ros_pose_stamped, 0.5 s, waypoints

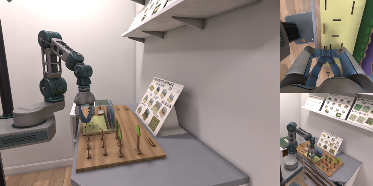R 331 -88 71, 0 1 -100, 58 -81 -1, 6, tips 0 -14 156, 11 0 156, 0 11 157, -14 0 157. Base. Camera 201 -1030 410, 42 88 -20, 90 -43 1
pose: {position: {x: 0.3308, y: -0.0884, z: 0.0713}, orientation: {x: -0.952, y: -0.307, z: -0.001, w: 0.003}}
gripper: {position: 0.0058}
thumb: {thumb_x: 0.0000, thumb_y: -0.0136, thumb_z: 0.1560}
index: {index_x: 0.0113, index_y: 0.0000, index_z: 0.1565}
middle: {middle_x: 0.0000, middle_y: 0.0112, middle_z: 0.1566}
ring: {ring_x: -0.0137, ring_y: 0.0000, ring_z: 0.1566}
base: {forward: 0.0000, left: 0.0000, turn_left: 0.000}

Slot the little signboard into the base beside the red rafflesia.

pose: {position: {x: 0.3305, y: -0.0882, z: 0.0671}, orientation: {x: -0.952, y: -0.307, z: 0.000, w: 0.000}}
gripper: {position: 0.0000}
thumb: {thumb_x: 0.0000, thumb_y: -0.0039, thumb_z: 0.1513}
index: {index_x: -0.0049, index_y: 0.0000, index_z: 0.1474}
middle: {middle_x: -0.0010, middle_y: -0.0048, middle_z: 0.1466}
ring: {ring_x: 0.0023, ring_y: -0.0010, ring_z: 0.1466}
